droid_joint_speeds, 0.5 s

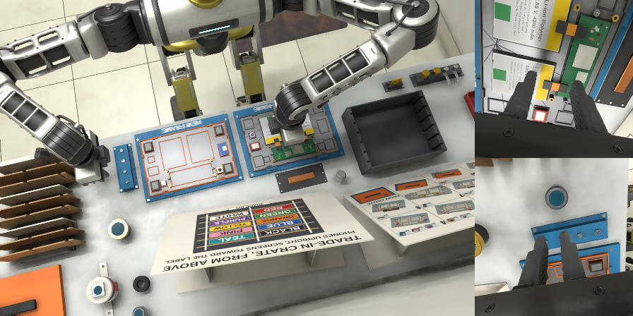R joints 113 81 -99 121 -80 100 -50, 340 -346 79, 0 0 -100, -100 0 0, 16. L joints 116 37 -111 120 -74 76 -13, 357 116 42, 0 0 -100, 100 -1 0, 41. Torso joints 229. Base. Camera 668 -67 989, -29 5 -96, 25 97 -2

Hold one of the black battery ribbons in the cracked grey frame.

[0.00, 0.00, 0.00, 0.00, 0.00, 0.01, 0.00, 0.85, -0.01, 0.33, -0.14, 0.06, -0.13, 0.00, -0.25, 0.63, -0.003, 0.000, 0.000, 0.000]
